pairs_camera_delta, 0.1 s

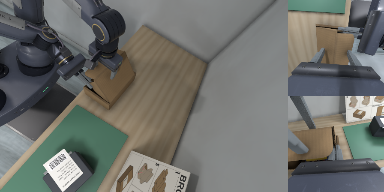R -228 -48 581, 56 71 43, -54 71 -45, 2. L -164 -107 560, -31 35 88, -80 -60 -5, 75. Base. Camera 1461, 24 -41 -88

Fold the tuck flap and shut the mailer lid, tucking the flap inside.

R: position x=+0 y=+0 z=-1 rotation rx=+0.0 ry=+0.1 rz=+0.1 grip=-2 | L: position x=+1 y=+2 z=+2 rotation rx=-0.3 ry=+0.4 rz=-0.4 grip=+1 | base forward=+0 left=+0 turn_left=+0.0
